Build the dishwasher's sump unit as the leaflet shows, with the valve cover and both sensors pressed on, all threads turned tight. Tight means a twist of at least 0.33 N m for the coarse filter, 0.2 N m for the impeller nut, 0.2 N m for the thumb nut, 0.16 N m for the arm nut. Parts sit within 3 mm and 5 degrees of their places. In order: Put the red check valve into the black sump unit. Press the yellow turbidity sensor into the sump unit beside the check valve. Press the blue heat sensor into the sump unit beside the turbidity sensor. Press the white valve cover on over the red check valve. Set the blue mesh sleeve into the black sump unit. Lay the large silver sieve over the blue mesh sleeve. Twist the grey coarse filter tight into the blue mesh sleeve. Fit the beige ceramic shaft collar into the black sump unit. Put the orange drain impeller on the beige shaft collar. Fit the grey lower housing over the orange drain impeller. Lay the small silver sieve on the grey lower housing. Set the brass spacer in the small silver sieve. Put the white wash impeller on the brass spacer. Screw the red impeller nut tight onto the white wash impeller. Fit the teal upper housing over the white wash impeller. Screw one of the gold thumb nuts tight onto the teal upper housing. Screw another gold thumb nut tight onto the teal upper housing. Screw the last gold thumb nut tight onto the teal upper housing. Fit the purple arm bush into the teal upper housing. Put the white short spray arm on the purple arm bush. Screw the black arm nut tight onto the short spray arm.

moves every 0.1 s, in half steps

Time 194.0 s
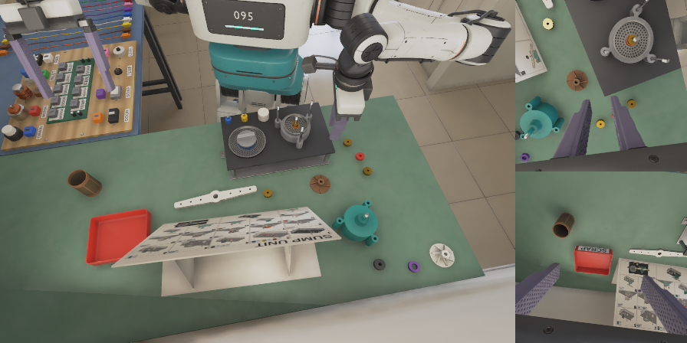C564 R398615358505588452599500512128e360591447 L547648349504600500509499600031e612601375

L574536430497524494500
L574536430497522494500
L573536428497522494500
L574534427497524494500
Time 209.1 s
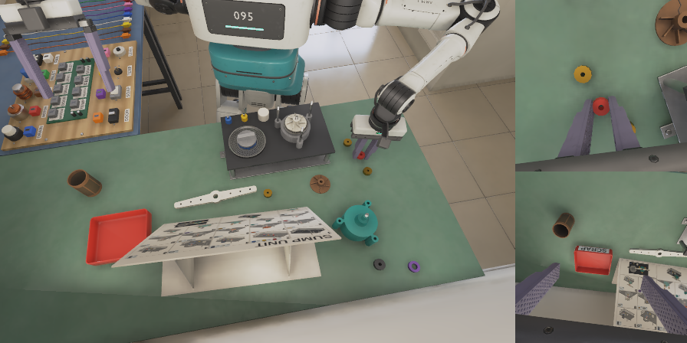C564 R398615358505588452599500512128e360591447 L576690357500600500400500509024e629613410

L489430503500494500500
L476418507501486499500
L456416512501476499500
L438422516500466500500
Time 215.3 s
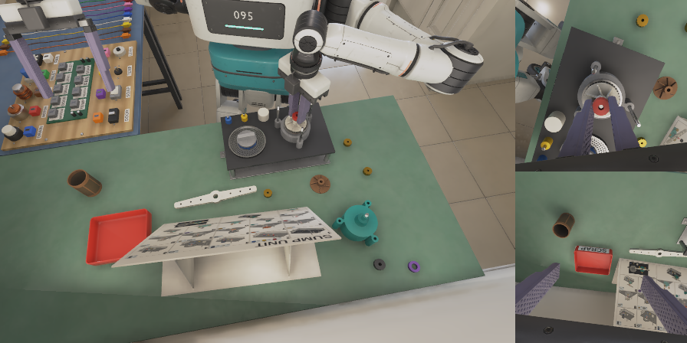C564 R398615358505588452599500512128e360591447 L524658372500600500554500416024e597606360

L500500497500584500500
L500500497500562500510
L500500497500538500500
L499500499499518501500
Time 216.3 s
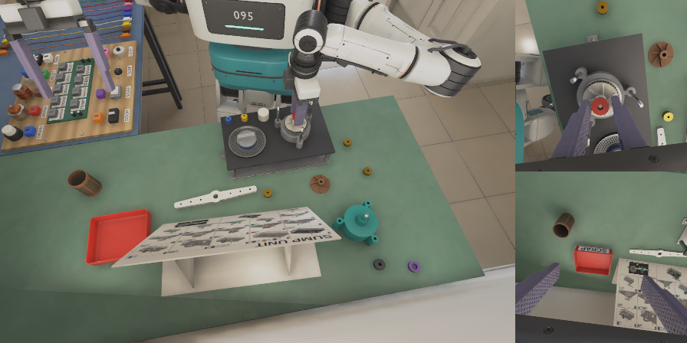C564 R398615358505588452599500511128e360591447 L524658371500600500514500401034e597607360

L500500500500454500500
L500500500500410500500
L500500500500394500500e504482504
L501500501500394500500
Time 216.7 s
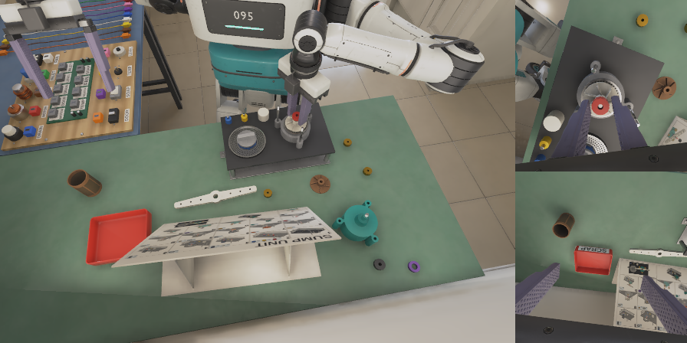C564 R398615358505588452599500511128e360591447 L524658371500600500570500429034e597605360

L501500501500394500500
L500500500500394500500e506488503
L499500499500392500500
L500500500501392501500e504484507
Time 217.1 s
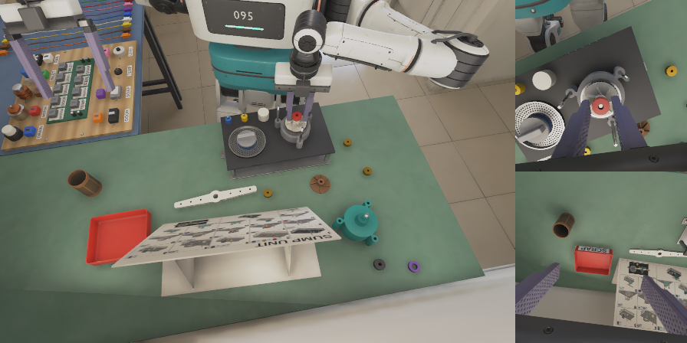C564 R398615358505588452599500511128e360591447 L524659371500600500600500501034e597602361

L500500500501394501500
L500500500500394500500
L500500500500392500500e499484504
L500500500500392500500
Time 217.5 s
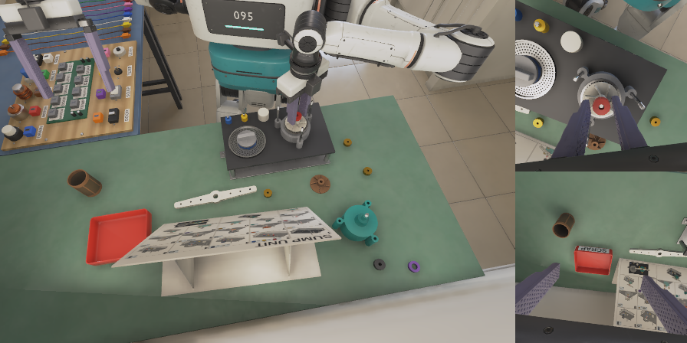C564 R398615358505588452599500512128e360591447 L524659371500600500568500573034e598599362

L500500500500394500500
L500500500500394500500e503484506
L500500500500392500500
L500500500499392501500
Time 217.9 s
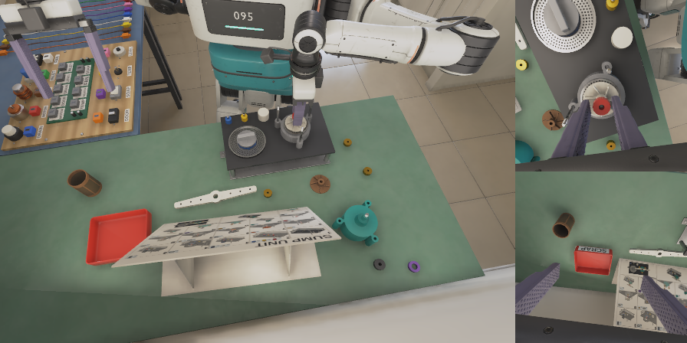C564 R398615358505588452599500512128e360591447 L524659371500600500494500600034e598596363

L500500500499394501500
L500500500500394500500e503482506
L500500500500394500500
L500498500500394500500
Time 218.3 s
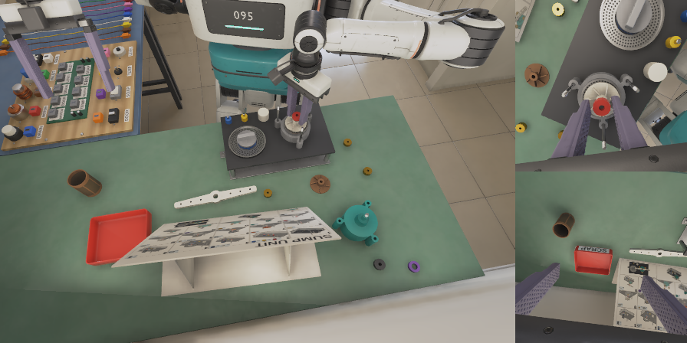C564 R398615358505588452599500511128e360591447 L524659371500600500424500565034e599593364

L500500500500392500500
L500500500500392500500e500484506
L499500501500394500500
L500500500500394500500e500480508
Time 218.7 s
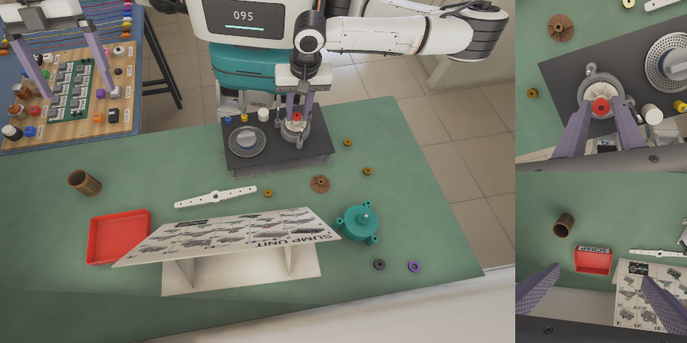C564 R398615358505588452599500511128e360591447 L524659372500600500401500489034e599590365

L500500500500394500500
L500500500500396500500
L500500500500416500500
L500500500500438500479
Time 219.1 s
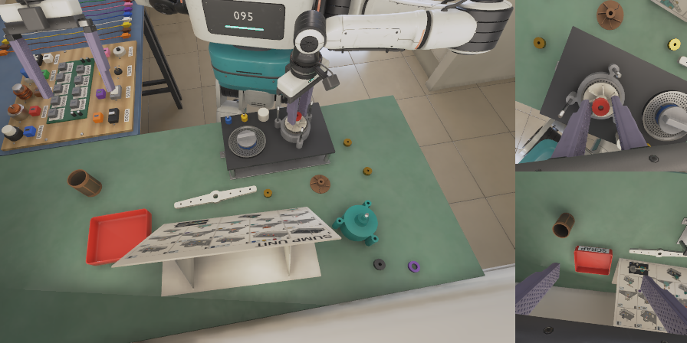C564 R398615358505588452599500512128e360591447 L524659371500600500430500428034e599587367

L500500500500462500500
L500500500500482500500
hold
hold
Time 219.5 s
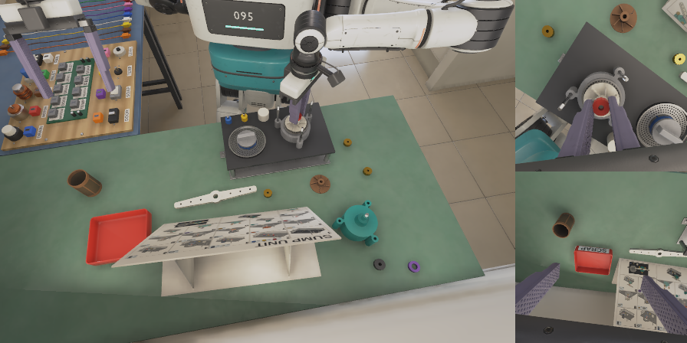C564 R398615358505588452599500512128e360591447 L524659372500600500440500420024e599586367

hold
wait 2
L500500500500546500500e500500500
L500500500500592500500
L500500500500608500500
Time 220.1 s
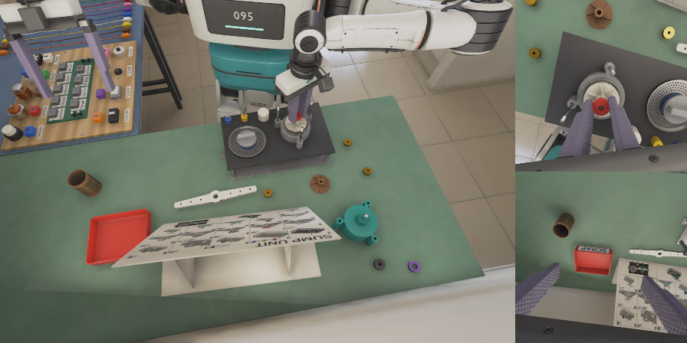C564 R398615358505588452599500512128e360591447 L524659372500600500412500453024e599587367

L500500500500608500500
L500500500500608500500e500512494
L500500500500608500500
L500500500500610500500
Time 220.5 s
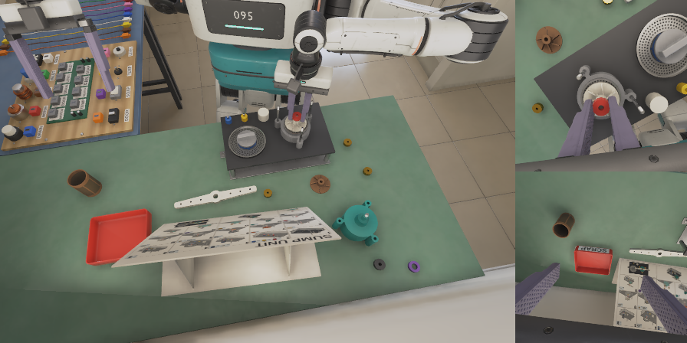C564 R398615358505588452599500511128e360591447 L524659372500600500405500533024e599590365

L500500500500610500500
L500500500500608500500e501514496
L500500500500608500500
L501500499500610500500
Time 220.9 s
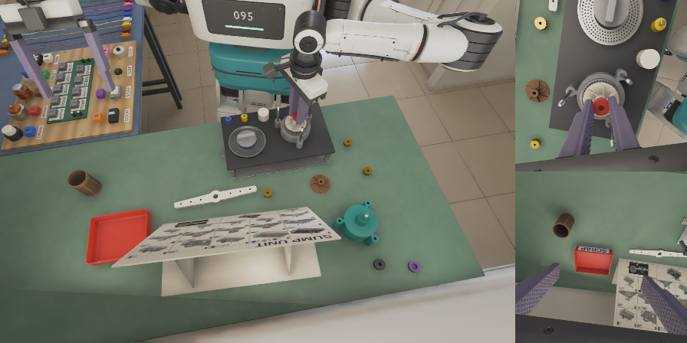C564 R398615358505588452599500512128e360591447 L524659372500600500460500592024e599594364

L501500499500610500500e499512496
L501500499500608500500
L501500499500608500500
L501500499500610500500e500512497
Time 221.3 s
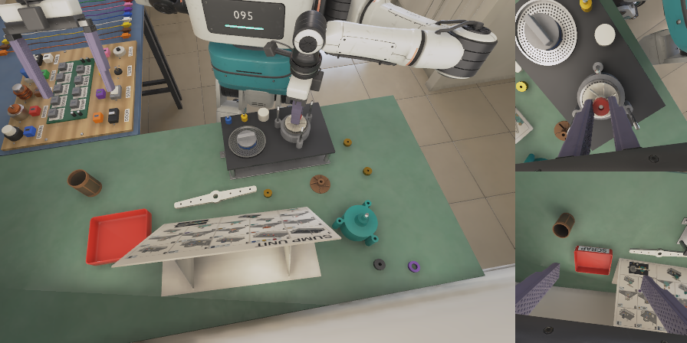C564 R398615358505588452599500511128e360591447 L524659372500600500540500592024e599598363

L501500499500610500500
L501500499500608500500
L501500499500608500500
L500500497500610500500e496510496
